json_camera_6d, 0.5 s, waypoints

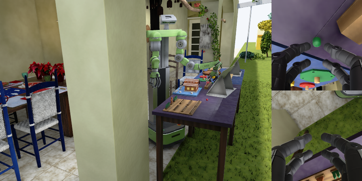R 192 -40 2023, 4 96 27, 85 -17 49, 16, tips 18 -16 146, 18 16 147, -18 16 147, -18 -16 146. L 956 -121 2552, 1 76 65, -100 4 -4, 24, tips 18 20 146, 18 -19 146, -18 -19 146, -18 20 146. Base. Camera 1447, -4 -96 -27
{"right": {"position": [0.192, -0.040, 2.023], "rotation": [-0.519, -0.212, 0.828, 0.854, -0.173, 0.490], "gripper": 0.016, "thumb": [0.018, -0.016, 0.146], "index": [0.018, 0.016, 0.147], "middle": [-0.018, 0.016, 0.147], "ring": [-0.018, -0.016, 0.146]}, "left": {"position": [0.956, -0.121, 2.552], "rotation": [0.056, 0.653, -0.755, -0.998, 0.045, -0.035], "gripper": 0.024, "thumb": [0.018, 0.020, 0.146], "index": [0.018, -0.019, 0.146], "middle": [-0.018, -0.019, 0.146], "ring": [-0.018, 0.020, 0.146]}, "base": [0.000, 0.000, 0.000]}

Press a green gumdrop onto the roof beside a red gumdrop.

{"right": {"position": [0.192, -0.040, 2.023], "rotation": [-0.519, -0.212, 0.828, 0.854, -0.174, 0.490], "gripper": 0.016, "thumb": [0.018, -0.016, 0.146], "index": [0.018, 0.016, 0.147], "middle": [-0.018, 0.016, 0.147], "ring": [-0.018, -0.016, 0.146]}, "left": {"position": [0.956, -0.112, 2.555], "rotation": [0.052, 0.654, -0.755, -0.998, 0.050, -0.026], "gripper": 0.010, "thumb": [0.018, 0.014, 0.146], "index": [0.018, -0.013, 0.146], "middle": [-0.018, -0.010, 0.146], "ring": [-0.018, 0.013, 0.146]}, "base": [0.000, 0.000, 0.000]}
